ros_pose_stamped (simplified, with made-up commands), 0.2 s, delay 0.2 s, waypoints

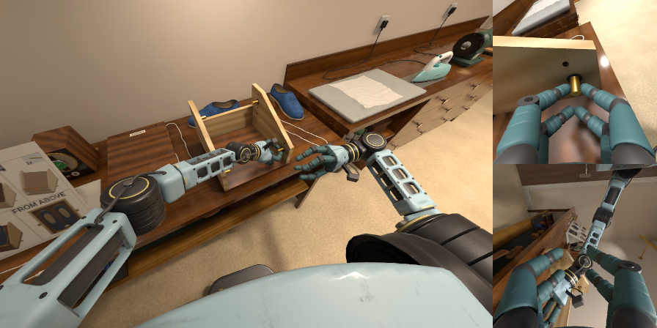R 354 -268 187, 2 99 -14, 1 14 99, 32, tips 18 -24 131, 19 24 131, -19 24 131, -19 -23 131. L 527 -272 66, 27 -78 -56, -94 -9 -34, 11, tips 19 15 131, 19 -13 130, -19 -7 129, -19 7 128. Base. Camera 124 -24 591, 58 -17 -80, -29 -96 0
right_pose: {position: {x: 0.3539, y: -0.2684, z: 0.1873}, orientation: {x: 0.011, y: 0.755, z: 0.656, w: 0.006}}
right_gripper: {position: 0.0321}
right_thumb: {thumb_x: 0.0183, thumb_y: -0.0241, thumb_z: 0.1314}
right_index: {index_x: 0.0186, index_y: 0.0241, index_z: 0.1306}
right_middle: {middle_x: -0.0186, middle_y: 0.0240, middle_z: 0.1313}
right_ring: {ring_x: -0.0186, ring_y: -0.0235, ring_z: 0.1306}
left_pose: {position: {x: 0.5273, y: -0.2723, z: 0.0657}, orientation: {x: 0.597, y: -0.650, z: 0.433, w: 0.186}}
left_gripper: {position: 0.0113}
left_thumb: {thumb_x: 0.0189, thumb_y: 0.0146, thumb_z: 0.1310}
left_index: {index_x: 0.0186, index_y: -0.0129, index_z: 0.1297}
left_middle: {middle_x: -0.0186, middle_y: -0.0072, middle_z: 0.1287}
left_ring: {ring_x: -0.0186, ring_y: 0.0068, ring_z: 0.1284}
base: {forward: 0.0000, left: 0.0000, turn_left: 0.000}

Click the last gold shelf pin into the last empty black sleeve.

right_pose: {position: {x: 0.3543, y: -0.2696, z: 0.1868}, orientation: {x: 0.016, y: 0.756, z: 0.654, w: 0.002}}
right_gripper: {position: 0.0323}
right_thumb: {thumb_x: 0.0183, thumb_y: -0.0241, thumb_z: 0.1309}
right_index: {index_x: 0.0186, index_y: 0.0248, index_z: 0.1306}
right_middle: {middle_x: -0.0186, middle_y: 0.0235, middle_z: 0.1308}
right_ring: {ring_x: -0.0186, ring_y: -0.0225, ring_z: 0.1300}
left_pose: {position: {x: 0.5206, y: -0.2598, z: 0.0957}, orientation: {x: 0.597, y: -0.650, z: 0.432, w: 0.186}}
left_gripper: {position: 0.0334}
left_thumb: {thumb_x: 0.0189, thumb_y: 0.0256, thumb_z: 0.1301}
left_index: {index_x: 0.0186, index_y: -0.0237, index_z: 0.1307}
left_middle: {middle_x: -0.0186, middle_y: -0.0222, middle_z: 0.1305}
left_ring: {ring_x: -0.0186, ring_y: 0.0218, ring_z: 0.1302}
base: {forward: 0.0001, left: -0.0002, turn_left: -0.001}
